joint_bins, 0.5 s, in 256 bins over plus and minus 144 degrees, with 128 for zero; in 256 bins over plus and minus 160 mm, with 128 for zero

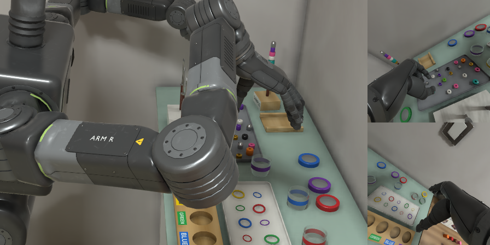R joints 112 35 -72 114 -106 101 -106, 471 -98 1055, 0 0 -100, 100 0 0, 96, tips 15 -12 123, 21 106 124, 4 106 125, -13 107 122, -28 104 102. L joints 103 88 -97 112 82 -51 31, 466 393 878, -1 -20 -98, -100 0 1, 11, tips 15 -28 124, 15 -66 126, 6 -43 74, -9 -40 66, -22 -39 60. Torso joints 203. Base. Camera 235 -1071 1584, 8 87 -48, 100 -7 4

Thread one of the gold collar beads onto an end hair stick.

128 128 128 128 128 128 128 255 128 128 128 128 128 128 128 128 128 128 128 128 128 128 128 128 122 125 120 144 131 101 29 128 128 128 128 128 128 128 128 128 128 128 128 128 128 128 128 128 128 128
